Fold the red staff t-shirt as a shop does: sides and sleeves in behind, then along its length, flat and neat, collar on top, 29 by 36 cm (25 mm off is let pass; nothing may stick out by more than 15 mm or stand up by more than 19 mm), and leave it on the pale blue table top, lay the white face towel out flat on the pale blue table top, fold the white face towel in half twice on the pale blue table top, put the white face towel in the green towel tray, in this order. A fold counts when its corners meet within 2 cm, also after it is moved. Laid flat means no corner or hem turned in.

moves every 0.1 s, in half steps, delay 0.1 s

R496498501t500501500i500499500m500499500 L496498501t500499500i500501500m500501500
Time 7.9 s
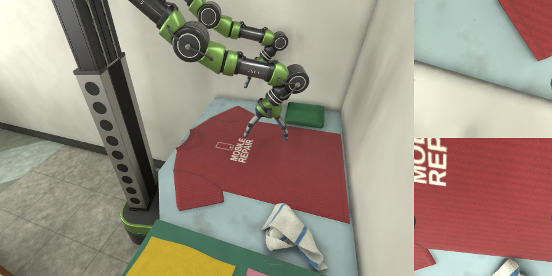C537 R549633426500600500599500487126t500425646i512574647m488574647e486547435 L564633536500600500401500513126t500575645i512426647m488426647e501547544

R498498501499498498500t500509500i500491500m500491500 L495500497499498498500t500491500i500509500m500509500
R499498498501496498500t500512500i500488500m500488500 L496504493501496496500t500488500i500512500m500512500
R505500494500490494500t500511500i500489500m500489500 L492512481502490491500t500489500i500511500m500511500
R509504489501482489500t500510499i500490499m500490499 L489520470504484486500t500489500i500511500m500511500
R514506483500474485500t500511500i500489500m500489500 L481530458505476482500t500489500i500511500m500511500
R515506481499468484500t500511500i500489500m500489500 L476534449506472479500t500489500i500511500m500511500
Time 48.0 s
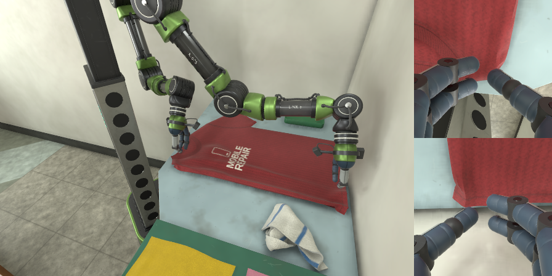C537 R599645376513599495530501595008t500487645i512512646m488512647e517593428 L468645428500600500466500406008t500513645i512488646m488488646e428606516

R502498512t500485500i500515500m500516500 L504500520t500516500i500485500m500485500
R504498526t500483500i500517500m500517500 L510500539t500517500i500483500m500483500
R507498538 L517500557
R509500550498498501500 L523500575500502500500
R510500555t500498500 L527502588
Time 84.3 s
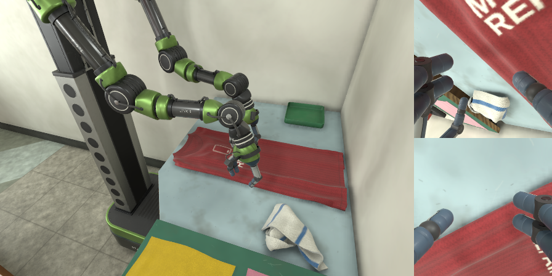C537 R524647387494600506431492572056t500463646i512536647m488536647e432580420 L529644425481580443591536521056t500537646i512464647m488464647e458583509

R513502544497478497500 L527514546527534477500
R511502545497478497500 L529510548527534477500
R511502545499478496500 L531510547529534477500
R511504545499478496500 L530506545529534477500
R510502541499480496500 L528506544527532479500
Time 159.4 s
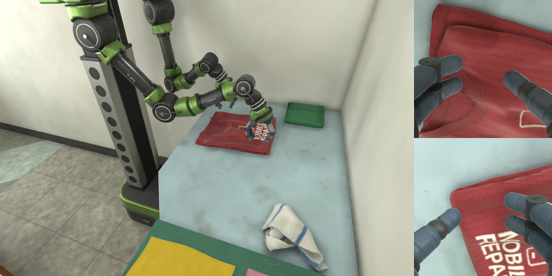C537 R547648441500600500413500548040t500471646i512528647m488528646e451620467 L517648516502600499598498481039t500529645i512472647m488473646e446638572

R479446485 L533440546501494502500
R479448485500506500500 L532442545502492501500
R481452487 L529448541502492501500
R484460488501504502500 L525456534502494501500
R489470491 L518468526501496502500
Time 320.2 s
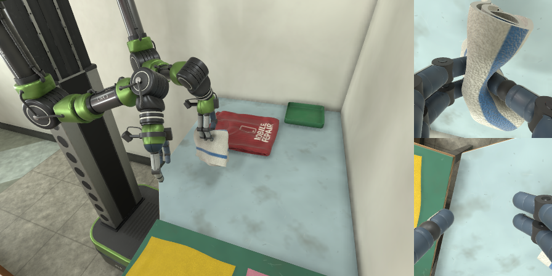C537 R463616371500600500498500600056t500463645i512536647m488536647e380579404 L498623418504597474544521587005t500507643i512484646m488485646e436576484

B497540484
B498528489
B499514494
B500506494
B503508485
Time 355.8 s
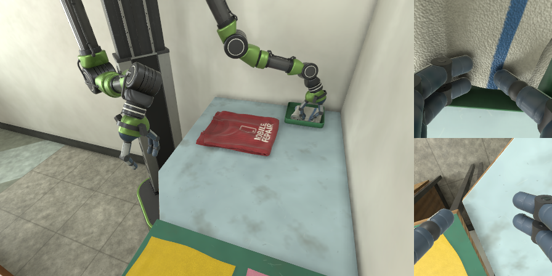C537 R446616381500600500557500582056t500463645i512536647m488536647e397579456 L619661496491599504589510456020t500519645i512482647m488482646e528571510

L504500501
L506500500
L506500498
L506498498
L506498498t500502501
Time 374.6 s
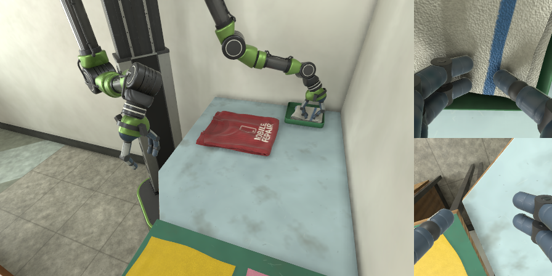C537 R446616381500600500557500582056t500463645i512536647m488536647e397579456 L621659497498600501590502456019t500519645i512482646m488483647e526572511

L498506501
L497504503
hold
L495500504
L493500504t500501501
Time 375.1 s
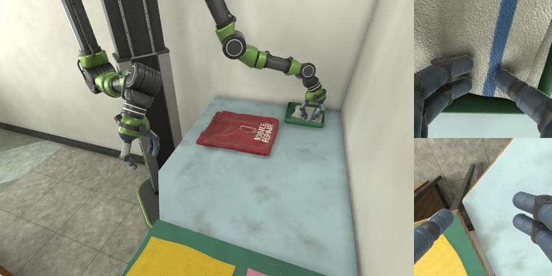C537 R446616381500600500557500582056t500463645i512536647m488536647e397579456 L621661497498600501590502456019t500519645i512483646m488483646e526572511

L491500505i500499500
L489500505m500498500
L489500505
L489500505i500498501
L489500505i500498501
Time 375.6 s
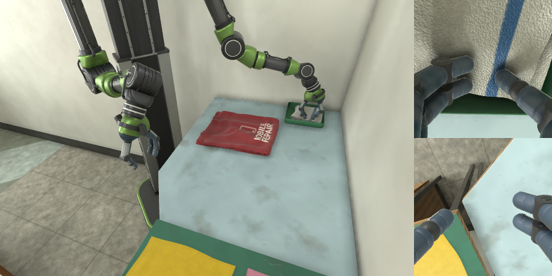C537 R446616381500600500557500582056t500463645i512536647m488536647e397579456 L620661498499600501590502456020t500520646i512483646m488483646e525573511

Lm500497501
Lt500499499i500498501
Lt500498499
Lm500498501
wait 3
L497498503
L497498505
L498498507
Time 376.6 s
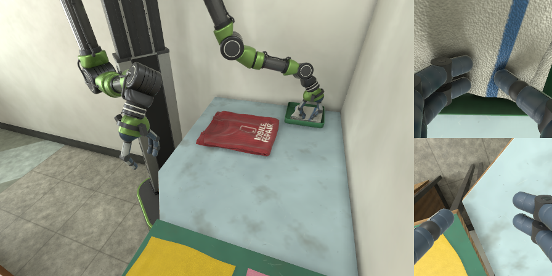C537 R446616381500600500557500582056t500463645i512536647m488536647e397579456 L619661498498600501590502456020t500519645i512482647m488482647e524573511

L500500506
L500500506i500498500
L500498506t500499500m500499501
L500498506500500500500
hold
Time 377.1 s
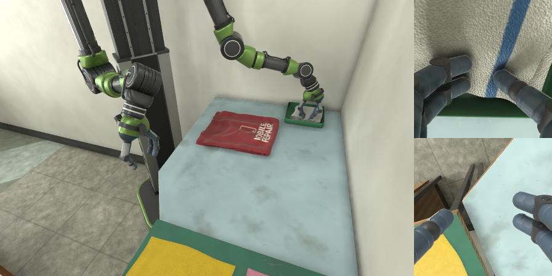C537 R446616381500600500557500582056t500463645i512536647m488536647e397579456 L619661499498600501590502456020t500519645i512481647m488481647e524573512

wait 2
Lm500500499
Li500500501
Li500500501
L499498502t500501500i500501500
L498496501m500501500
L498494501
L498492501
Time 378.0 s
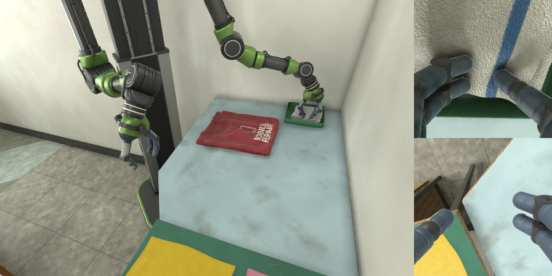C537 R446616381500600500557500582056t500463645i512536647m488536647e397579456 L620660500498600501590502456020t500519645i512482647m488482646e524573512

hold
L500496500
L502498499
L504498499
L506496498
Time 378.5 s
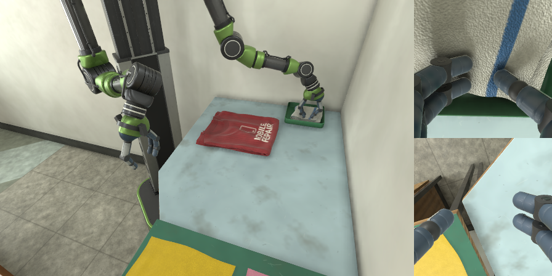C537 R446616381500600500557500582056t500463645i512536647m488536647e397579456 L620660500498600501590502456020t500519645i512482647m488482646e524573512

L506498498
L506498498
L506498498
hold
L503498497
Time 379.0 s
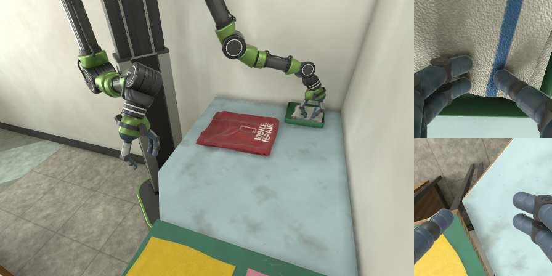C537 R446616381500600500557500582056t500463645i512536647m488536647e397579456 L621660499498600501590502456020t500519645i512482647m488482646e526572512

hold
Lm500501501
L498498501
hold
hold
hold
Lm500500499
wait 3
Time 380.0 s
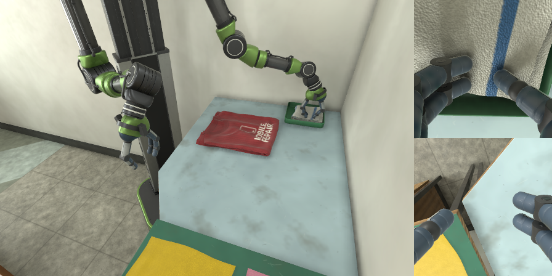C537 R446616381500600500557500582056t500463645i512536647m488536647e397579456 L622660499498600501590502456020t500519645i512482647m488482647e527572511

L500498500
hold
L501496498
L501496498
L503498497
L503498497
L503498497
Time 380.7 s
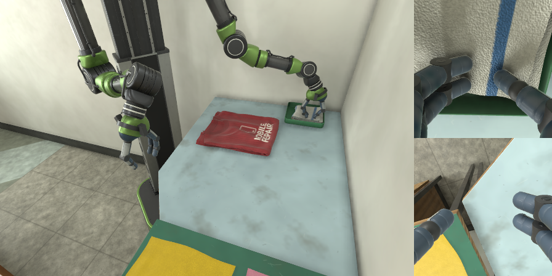C537 R446616381500600500557500582056t500463645i512536647m488536647e397579456 L623660498498600501590502456020t500519645i512482647m488482647e528571511

hold
hold
L500498500
hold
hold
hold
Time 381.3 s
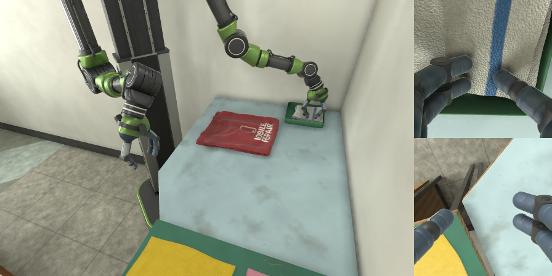C537 R446616381500600500557500582056t500463645i512536647m488536647e397579456 L623660498498600501590502456020t500519645i512482647m488482647e529571511

hold
hold
Lt500501501
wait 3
L499498498
Lm500501500
L501498498
L503498497
Lt500500499
L503498497
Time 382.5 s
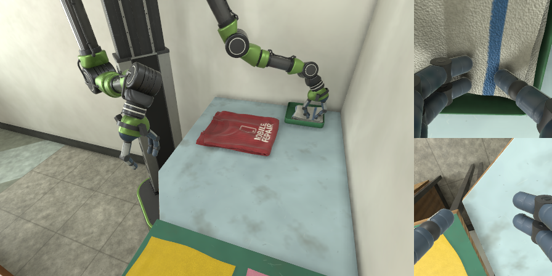C537 R446616381500600500557500582056t500463645i512536647m488536647e397579456 L624660497498600501590502456020t500519646i512482647m488482647e529571511

hold
hold
Lm500499500
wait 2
L498494501t500500501
L498490501
L496480501
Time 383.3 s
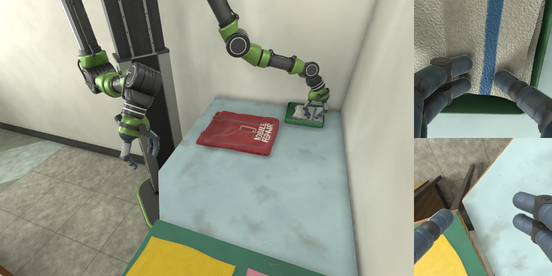C537 R446616381500600500557500582056t500463645i512536647m488536647e397579456 L625659497498600501590502456020t500519645i512482647m488482647e530570511

L497474503
L497476503
hold
hold
hold
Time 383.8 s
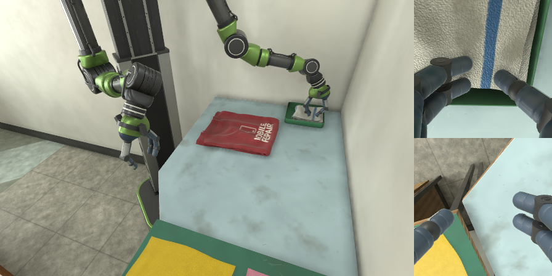C537 R446616381500600500557500582056t500463645i512536647m488536647e397579456 L625656497498600501590502456020t500519646i512482647m488481647e528571511

hold
L493492511t500508500i500492500m500493500
L488486522t500510500i500490500m500491500
L484486530
L485490532499500498500m500495500
L487494527
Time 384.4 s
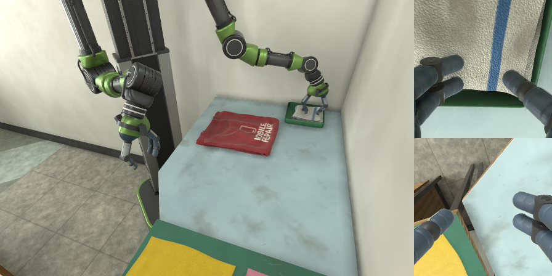C537 R446616381500600500557500582056t500463645i512536647m488536647e397579456 L623654501498600501590502456038t500528646i512473647m488474647e526572512

L491496517
L493498511
hold
hold
L498496501
hold
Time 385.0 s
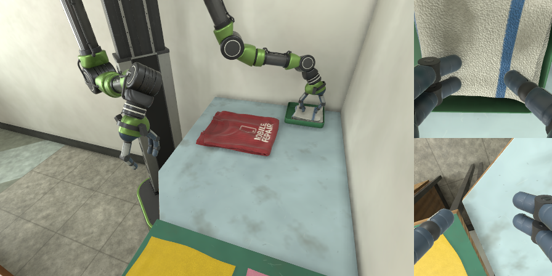C537 R446616381500600500557500582056t500463645i512536647m488536647e397579456 L622654504499600501590501456040t500529646i512472647m488472647e524573513

hold
L497498497t500508500i500493500m500492500
L497498490501502502500t500510500i500490500m500490500
L496498480
L496496472501504504500
L495496462502506506500
L495498456502506506500
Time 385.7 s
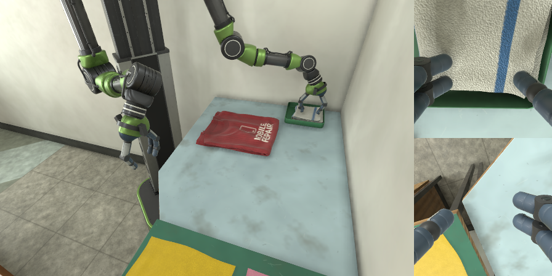C537 R446616381500600500557500582056t500463645i512536647m488536647e397579456 L622654501498600501589503455058t500538646i512463647m488463647e524573512

L494504460502506506500
L495510468
L497512482
L497510490501502502500
L497506497
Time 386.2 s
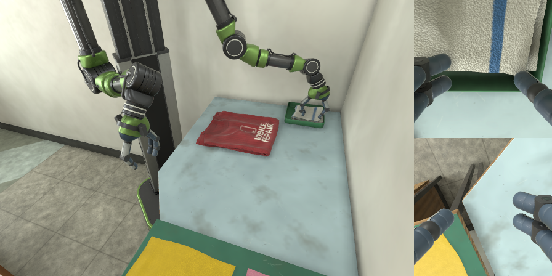C537 R446616381500600500557500582056t500463645i512536647m488536647e397579456 L621655493494600503587506452059t500539646i512462647m488462647e527572510

hold
hold
hold
L498500501
hold
L499504502
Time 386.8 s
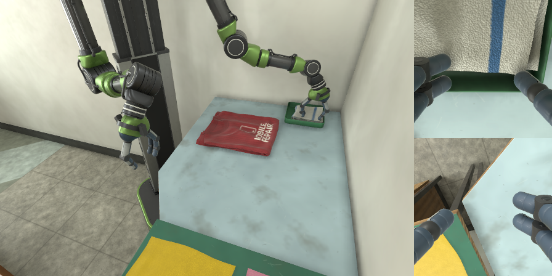C537 R446616381500600500557500582056t500463645i512536647m488536647e397579456 L621656493493600503587507451059t500539646i512462647m488462647e528571509

L499508502
L498512501
L498514501
L496514499
L496512501
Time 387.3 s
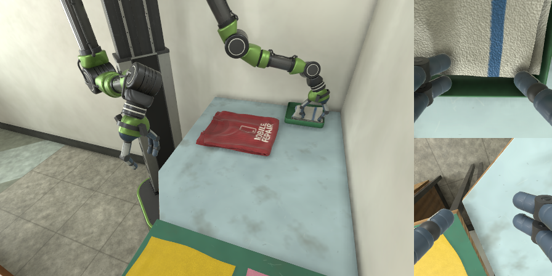C537 R446616381500600500557500582056t500463645i512536647m488536647e397579456 L621659493493600503587507451059t500539646i512462647m488462647e529571509

L496510501
hold
L498502501
Lt500501499
hold
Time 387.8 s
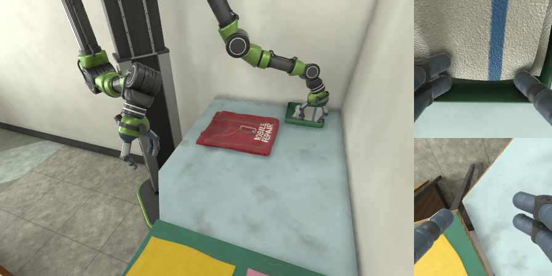C537 R446616381500600500557500582056t500463645i512536647m488536647e397579456 L621661493493600503587507451059t500539646i512462647m488462647e530570509

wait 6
Lt500501501
L498494501
L496488501i500499499
L496484501
L496478501
L498474501
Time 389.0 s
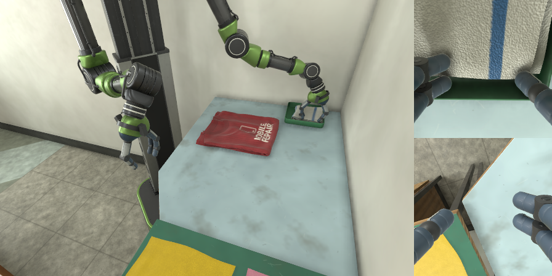C537 R446616381500600500557500582056t500463645i512536647m488536647e397579456 L621659493493600503587507451061t500540646i512462646m488462647e529571509

L498474501t500499500i500500501
L498478501
L498482501
L498488501i500501500
L498492501
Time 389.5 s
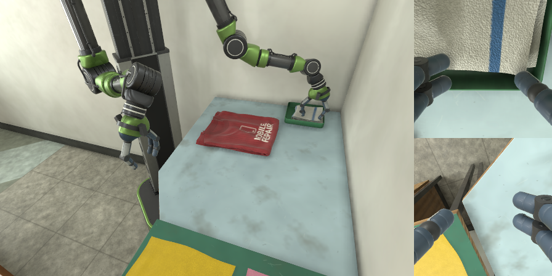C537 R446616381500600500557500582056t500463645i512536647m488536647e397579456 L621655493493600503587507451060t500539646i512461647m488462647e527571509

hold
hold
hold
L496488501499500498500t500508500i500492500m500491500
L494476502497502497500t500517500i500483500m500483500
L490454503496504493500t500524500i500476500m500476500
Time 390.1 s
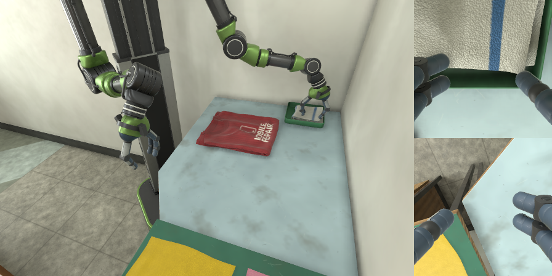C537 R446616381500600500557500582056t500463645i512536647m488536647e397579456 L621654493494600503587507451067t500543646i512459647m488458647e527572509

L485432505495506491500
L471414507497510489500t500510499
L457404509497516489500
L441406514497522490500
L430408517498528492500
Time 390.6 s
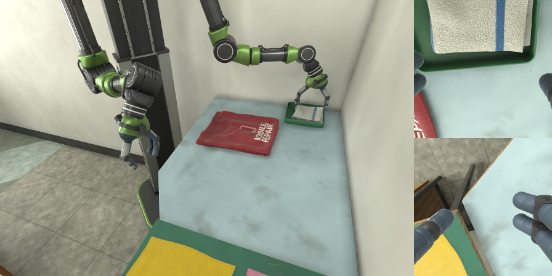C537 R446616381500600500557500582056t500463645i512536647m488536647e397579456 L616639494501600500583499445109t500564646i512437647m488438647e517576511

L422414519498532492500
L418418520498534492500
L415422524498534492500
L413424529500534492500
L410432535500534492500
